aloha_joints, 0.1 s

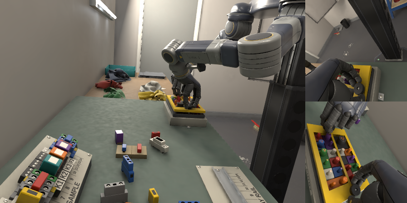R joints 74 57 -113 127 38 -60 22, 354 -119 935, -1 -2 -100, 77 64 -2, 24, tips 14 28 124, 23 66 125, 7 67 125, -9 42 57, -22 42 51. L joints 37 70 -95 89 107 -84 -90, 358 82 938, 0 0 -100, 77 64 0, 23, tips 15 -27 124, 24 -65 124, 6 -64 124, -11 -43 56, -22 -42 52. Torso joints 648. Base. Camera 589 899 1179, -9 -96 -28, -99 7 8
[0.647, 1.215, -1.661, 1.560, 1.861, -1.463, -1.573, 0.24, 0.015, -0.027, 0.124, 0.024, -0.065, 0.124, 0.006, -0.064, 0.124, -0.011, -0.043, 0.056, -0.022, -0.042, 0.052, 1.291, 0.999, -1.966, 2.217, 0.665, -1.048, 0.380, 0.25, 0.014, 0.028, 0.124, 0.023, 0.066, 0.125, 0.007, 0.067, 0.125, -0.009, 0.042, 0.057, -0.022, 0.042, 0.051, 0.648, 0.000, 0.000, 0.000]

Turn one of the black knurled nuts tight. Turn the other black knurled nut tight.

[0.812, 1.175, -1.691, 1.702, 1.770, -1.267, -1.248, 0.24, 0.016, -0.027, 0.124, 0.024, -0.064, 0.124, 0.006, -0.065, 0.124, -0.011, -0.043, 0.056, -0.021, -0.041, 0.051, 1.221, 1.202, -1.932, 2.097, 1.161, -0.834, -0.152, 0.25, 0.014, 0.027, 0.124, 0.024, 0.065, 0.124, 0.007, 0.067, 0.125, -0.009, 0.042, 0.057, -0.022, 0.041, 0.052, 0.648, 0.000, 0.000, 0.000]
